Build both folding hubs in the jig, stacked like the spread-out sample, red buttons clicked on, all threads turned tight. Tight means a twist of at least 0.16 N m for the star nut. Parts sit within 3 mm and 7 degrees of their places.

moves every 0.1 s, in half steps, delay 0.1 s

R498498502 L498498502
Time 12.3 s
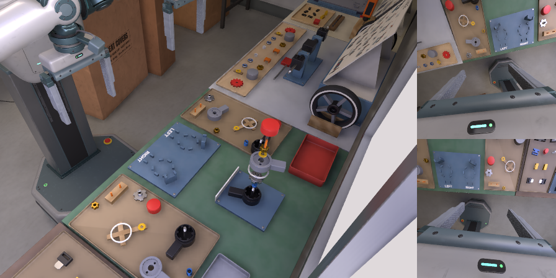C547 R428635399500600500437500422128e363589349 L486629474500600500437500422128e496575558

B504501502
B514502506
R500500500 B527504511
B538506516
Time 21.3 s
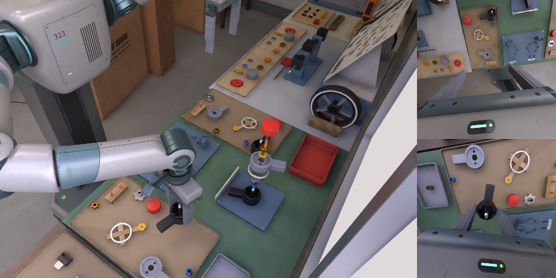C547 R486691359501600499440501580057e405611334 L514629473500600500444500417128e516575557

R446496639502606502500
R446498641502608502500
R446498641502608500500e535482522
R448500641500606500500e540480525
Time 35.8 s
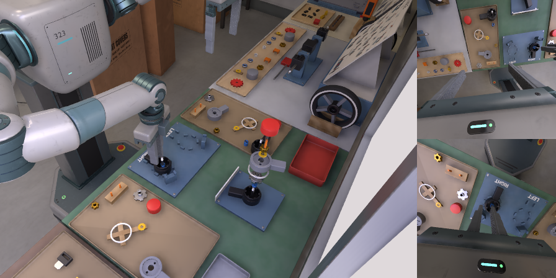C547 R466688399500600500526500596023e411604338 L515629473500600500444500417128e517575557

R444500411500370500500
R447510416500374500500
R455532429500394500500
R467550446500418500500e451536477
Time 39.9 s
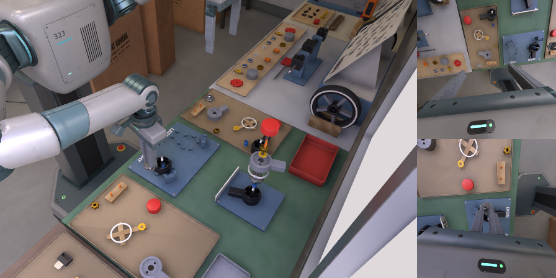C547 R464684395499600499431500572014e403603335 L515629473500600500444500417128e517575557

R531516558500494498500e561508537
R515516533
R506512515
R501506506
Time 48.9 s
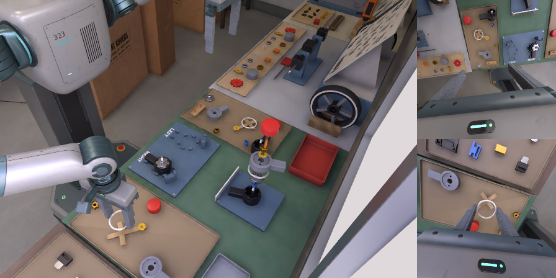C547 R447691352500600500409501542058e368610323 L514629473500600500444500417128e516575557

R563490663e642478536
R566496672
R564498671
R562500663
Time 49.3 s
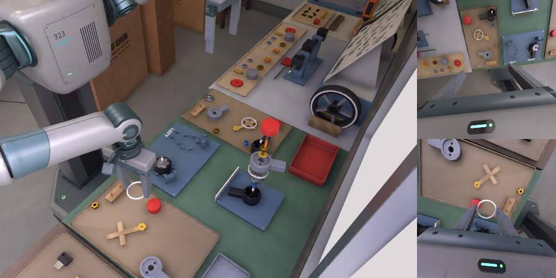C547 R457688375500600499409500542058e388606328 L514629473500600500444500417128e516575557

R554504645
R544512621
R532526589e581514546
R520538558
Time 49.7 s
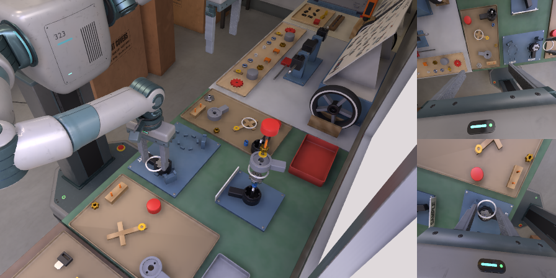C547 R466689398500600499409500542058e409606337 L515629473500600500444500417128e516575557

R511544532
R504540513 L496498499
R499530504
hold
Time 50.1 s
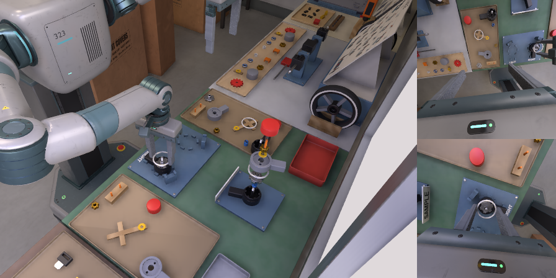C547 R469695405500600500409500542058e417609341 L515629473500600500444500417128e517575557

R498508500
hold
hold
hold
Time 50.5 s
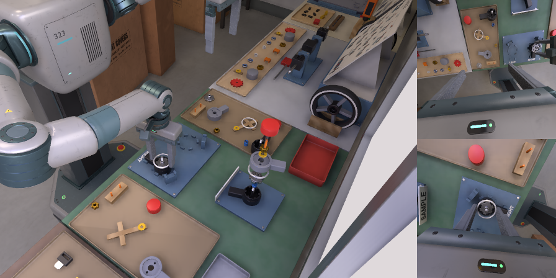C547 R469697405500600500409500541058e417611341 L514629473500600500444500417128e517575557

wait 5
R496498499
hold
hold
hold
R498500500
R498504500
R498508500
R498514500
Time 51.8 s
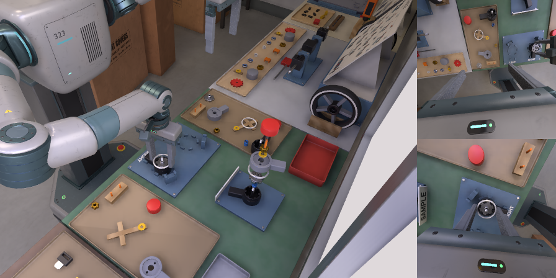C547 R469698405500600500409500542058e417612341 L514629473500600500444500417128e517575557

R498516500
R496516499
hold
R496506499
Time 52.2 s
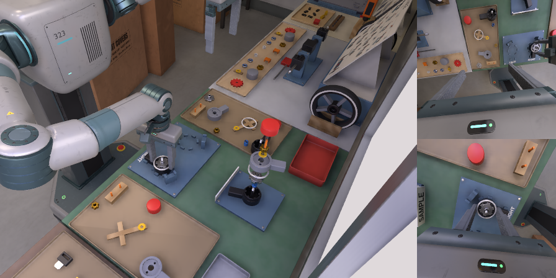C547 R469700405500600500409500541058e417613341 L514629473500600500444500417128e517575557

hold
hold
hold
R498498500500500500510
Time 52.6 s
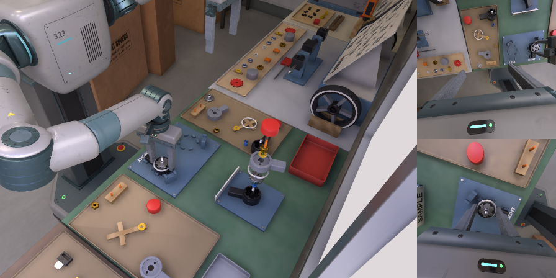C547 R469701405500600500409500541058e417614341 L514629473500600500444500417128e517575557

R498498500500500500508
hold
hold
R498496502
R498486502
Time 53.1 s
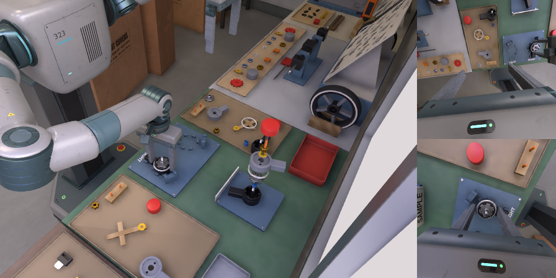C547 R469701405500600500409500541066e417614341 L514629473500600500444500417128e517575557

R498468500
R498442500
R497424493500496500500
R498428473500486500500
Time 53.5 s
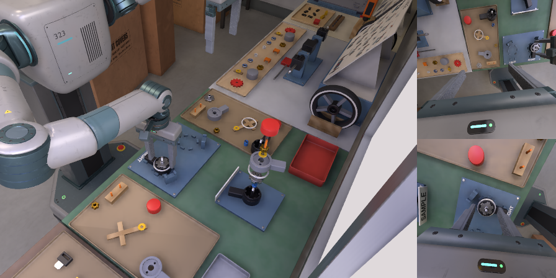C547 R469696405500600500409500541066e417611341 L514629473500600500444500417128e517575557

R498448441500472500500e457472476
R499472396500452500500e432488460
R500486358500434500500e413500451
R498494331500420500500e402514447
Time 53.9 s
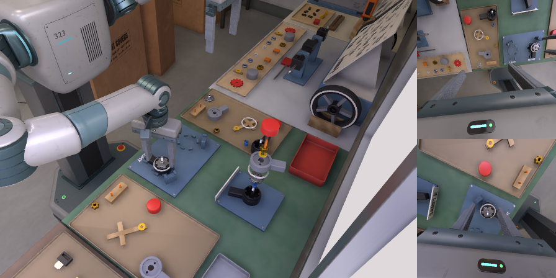C547 R469688396500600500403500526066e411606338 L515629473500600500444500417128e517575557

R497498317500414500512e401516451
R497498313500410500500
R498500311498410500500
R497498313498408500500
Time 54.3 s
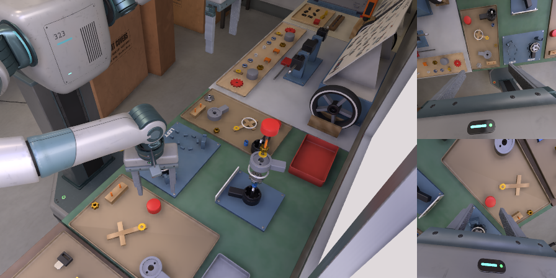C547 R469688364500600501403500475078e392609329 L514629473500600500444500417128e516575557

R499500315498410500500
R498500323498414500500
R499508340498422500500
R498526370498438500500
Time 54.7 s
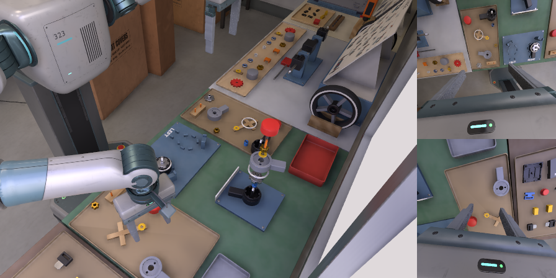C547 R469688339500600501421500438078e386611327 L514629473500600500444500417128e516575557

R500546407498454500500e502524500
R500558443498472500500
R501558472498484500500
R500544490
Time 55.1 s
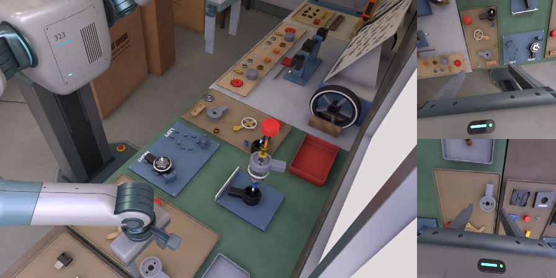C547 R469695324500600501439501421078e384615326 L514629473500600500444500417128e516576557

R500528498
hold
R500504502498500498500
hold
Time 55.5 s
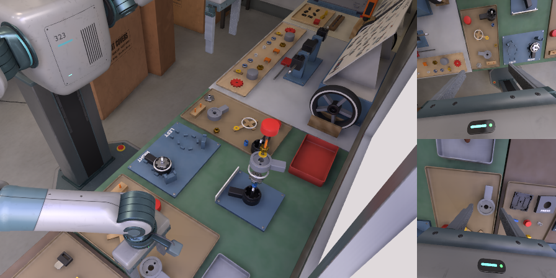C547 R469699323500600501440500420078e385617326 L514629473500600500444500417128e516576557

hold
hold
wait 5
R500504502500500500492
R502512502
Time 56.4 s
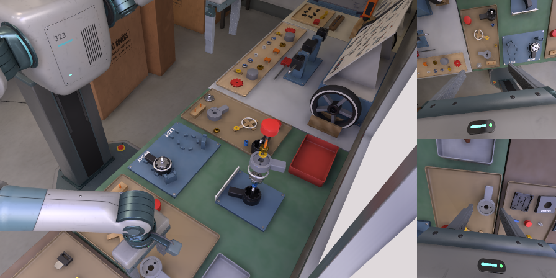C547 R469700323500600500440500420078e385618326 L514629473500600500444500417128e516576557

R502522502
R500530502
R498528502
R498520502
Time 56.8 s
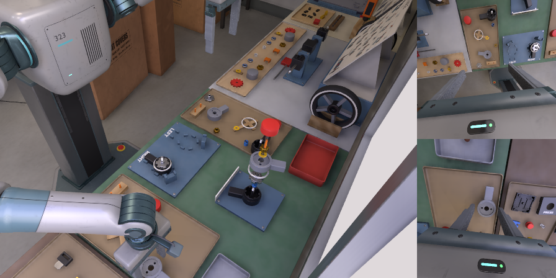C547 R470703323500600500440500420070e385619326 L514629473500600500444500417128e516576557

hold
hold
hold
R500498502500500500460
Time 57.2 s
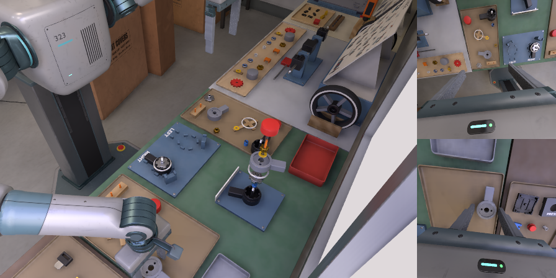C547 R470705323500600500440500420070e386620326 L514629473500600500444500417128e516576557

R500498502500500500460
R500498502500500500460
R498498500500500500490
R498498500500500500490
R498498500500500500490
R498498502
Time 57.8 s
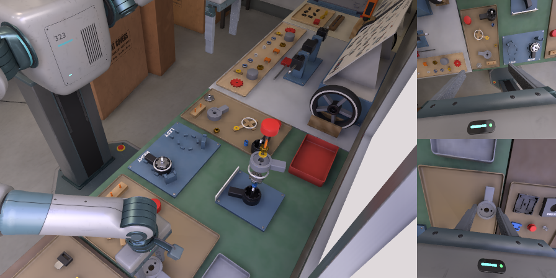C547 R470705323500600500440500420057e386620326 L514629473500600500444500417128e516576557

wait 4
R498482502
R498462502
R499424504
R498394510500502500500
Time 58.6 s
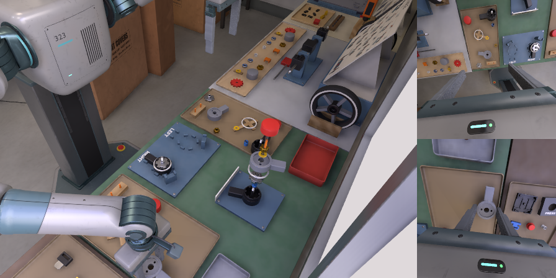C547 R470703323500600500440500420057e385620326 L514629473500600500444500417128e516576557

R500390538500506500500
R497410575500510500500
R498442621500516502500e517460509
R496470656500520502500
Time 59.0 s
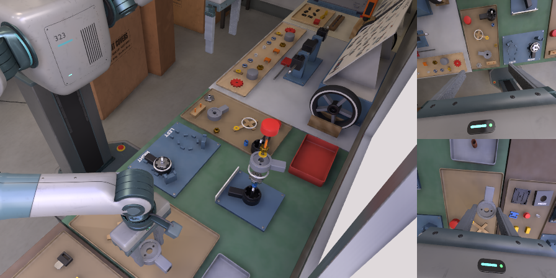C547 R470687332501600500437500423057e384611326 L514629473500600500444500417128e516576557

R496488678500522502500
R494496690502524500500
R495498694502526500500
R495498696502526498500e578486532
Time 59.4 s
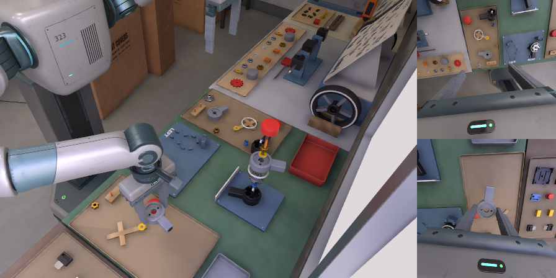C547 R470685356500600499429499430057e389609328 L514629473500600500444500417128e516576557

R495498694502526500500e591484540
R496498688502524500500e597484547
R495502672502522500500e597490551
R495506649502520500500e585496547
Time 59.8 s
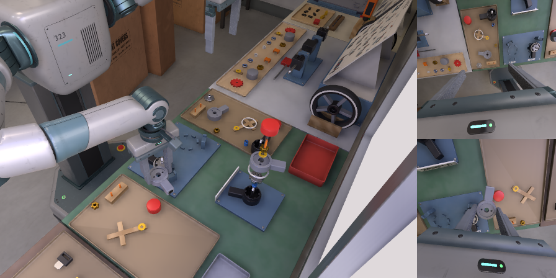C547 R470685386500600499420499440057e401606333 L514629473500600500444500417128e516576556

R495520613502516500500e570506540
R495532578
R497540544502506500500
R496540522
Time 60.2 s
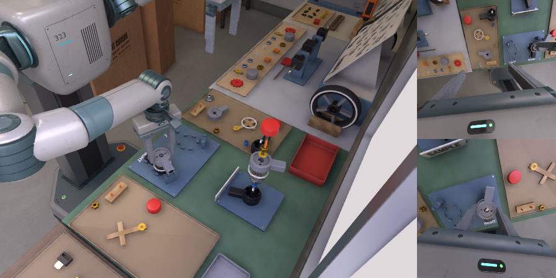C547 R469688403499600499415499447057e414605340 L514629473500600500444500417128e516576556

R498528510
R497518504
R498508502500500498500
R498502500
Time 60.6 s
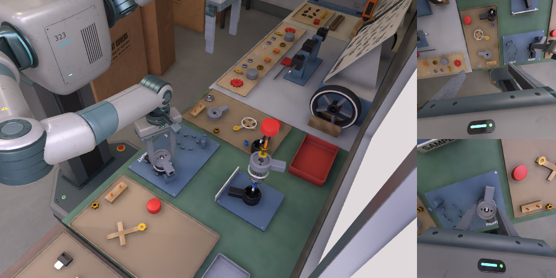C547 R469693405500600500415500448057e416609341 L514629473500600500444500417128e516576557

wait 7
R496498499
hold
hold
hold
R498500500
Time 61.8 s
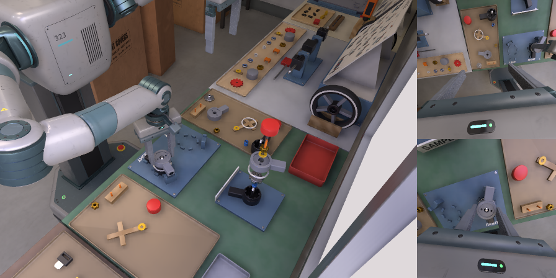C547 R469694405500600500415500448057e416609341 L514629473500600500444500417128e516576557

R498504500
R498508500
R498512500
R498514500
R498514500
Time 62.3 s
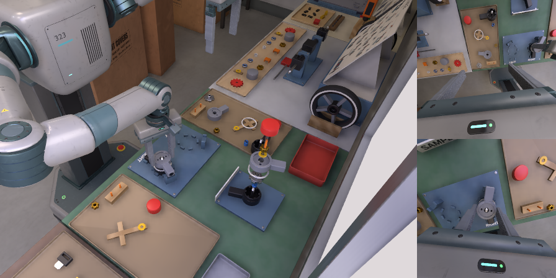C547 R469695405500600500415500448057e416611341 L514629473500600500444500417128e516576557

R498510500
hold
hold
hold
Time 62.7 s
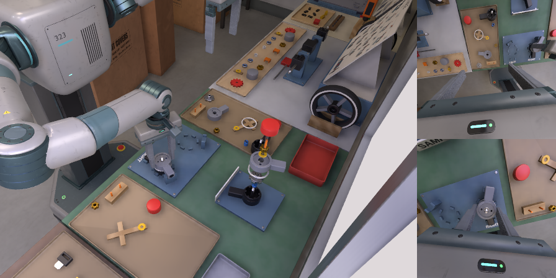C547 R469697405500600500415500448057e416612341 L514629473500600500444500417128e516576557

R496498499500500500510
R496498499500500500508
hold
hold
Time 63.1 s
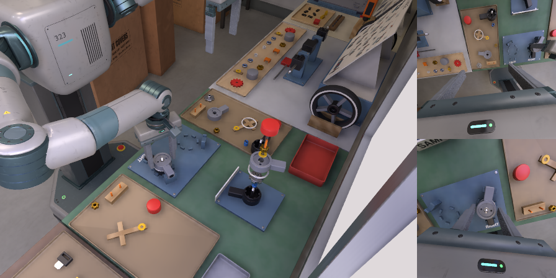C547 R469697405500600500415500448065e416612341 L514629473500600500444500417128e516576557

hold
R498488500
R498476500
R498456498500504500500
R496444489500512500500
R492450466500536500500
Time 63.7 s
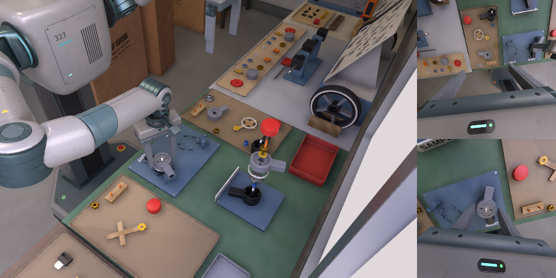C547 R469694405500600500415500448065e416610341 L514629473500600500444500417128e516576557

R486464437500562500500e448476471
R478484403500594500500e426486459
R475492376500618500500e409492452
R471496361500634500500e399498450
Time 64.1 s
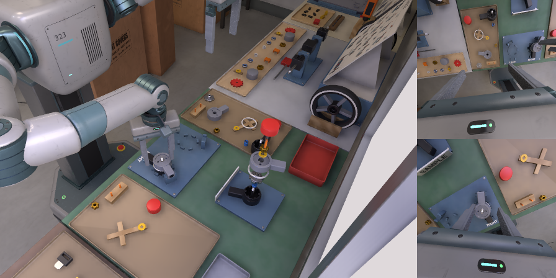C547 R468688397500600500404500473065e409606337 L514629473500600500444500417128e516576557

R470498357500640500477e398500454
R470498357500642500500
R471500359498640500500
R474506370498628500500
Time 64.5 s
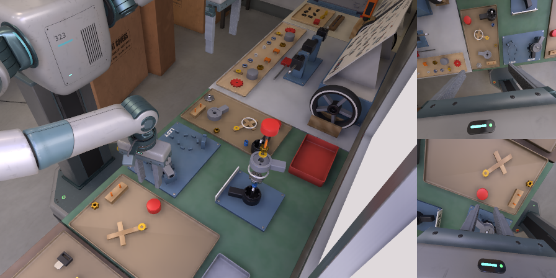C547 R464688376500600501410500544042e393605330 L514629473500600500444500417128e516576557

R475516386498612500500
R480536415498584500500
R486556441498558500500e483526493
R491564468500534500500
